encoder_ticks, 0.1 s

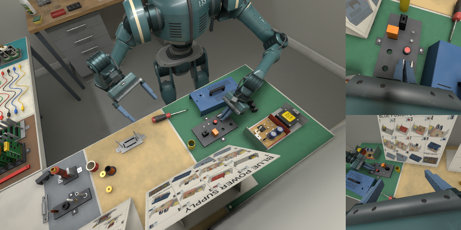R joints 16 45 19 129 -106 93 -5, 432 -294 257, 63 43 -64, 57 -82 1, 110. L joints 51 36 -66 99 -106 62 -26, 468 46 34, 12 -55 -83, -98 -21 0, 6. Torso joints 442. Base. Camera 800 -251 747, -52 8 -85, 31 95 -9
2231,2562,2260,3521,841,3111,1992,110,2633,2460,1294,3175,841,2750,1754,6,442,0,0,2048

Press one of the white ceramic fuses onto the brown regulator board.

2231,2562,2260,3521,841,3111,1992,110,2633,2460,1294,3175,841,2750,1754,0,442,0,0,2048
